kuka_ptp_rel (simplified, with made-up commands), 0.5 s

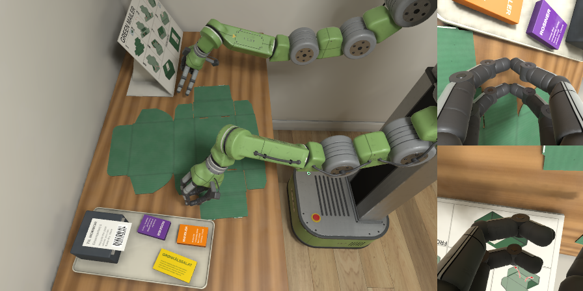R joints 1 38 27 39 143 87 62, 787 -254 60, 51 -19 -84, 2 98 -21, 63, tips 18 25 95, 18 103 128, -18 103 128, -18 22 98. L joints 3 20 34 58 136 97 -24, 721 286 51, 51 26 -82, 84 9 54, 0, tips 18 6 146, 18 -7 146, -18 -7 146, -18 7 146. Torso joints 615. Base. Camera 625 634 867, 1 -55 -83, -100 -2 0

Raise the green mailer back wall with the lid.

R: PTP_REL {A1 -0.12, A2 -1.90, A3 -2.08, A4 0.77, A5 1.52, A6 -4.01, A7 1.79}
R: GRIP(62.0)
L: PTP_REL {A1 0.08, A2 -2.03, A3 -2.24, A4 0.80, A5 1.38, A6 -4.22, A7 3.02}
L: GRIP(0.4)
